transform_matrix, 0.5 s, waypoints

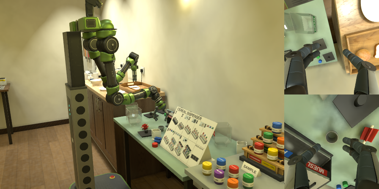R 497 -180 841, 0 -1 -100, -71 70 -1, 57, tips 0 -37 145, 12 36 147, -12 36 147. L 505 367 1091, 0 0 -100, 32 95 0, 59, tips 0 38 145, 12 -38 146, -12 -38 147. Base. Camera -431 -1948 1494, 39 89 -22, 91 -41 -4
right matrix: -0.703 -0.711 0.003 0.497 -0.711 0.703 -0.011 -0.180 0.005 -0.010 -1.000 0.841; gripper: 0.057; thumb: 0.000 -0.037 0.145; index: 0.012 0.036 0.147; middle: -0.012 0.036 0.147
left matrix: -0.947 0.322 0.002 0.505 0.322 0.947 0.005 0.367 0.000 0.005 -1.000 1.091; gripper: 0.059; thumb: 0.000 0.038 0.145; index: 0.012 -0.038 0.146; middle: -0.012 -0.038 0.147
base: 0.000 0.000 0.000

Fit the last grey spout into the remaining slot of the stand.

right matrix: -0.714 -0.700 -0.003 0.497 -0.700 0.714 0.002 -0.181 0.000 0.004 -1.000 0.803; thumb: 0.000 -0.038 0.145; index: 0.012 0.037 0.147; middle: -0.012 0.037 0.147
left matrix: -0.947 0.322 0.002 0.505 0.322 0.947 0.005 0.367 0.000 0.006 -1.000 1.091; gripper: 0.060; thumb: 0.000 0.039 0.145; middle: -0.012 -0.038 0.146
